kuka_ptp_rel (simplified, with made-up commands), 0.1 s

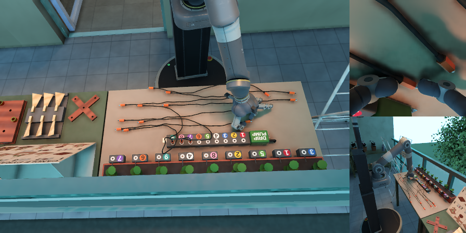R joints 6 48 19 117 113 1 127, 581 159 7, 26 28 -93, -56 82 9, 26, tips 0 -26 157, 30 125 157, 0 24 160, -30 123 158. Torso joints 741. Base. Camera 961 -172 1009, -42 0 -91, 13 99 -7

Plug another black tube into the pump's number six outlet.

PTP_REL {A1 4.48, A2 1.94, A3 5.09, A4 -0.34, A5 -1.28, A6 -4.22, A7 -0.55}
GRIP(26.3)
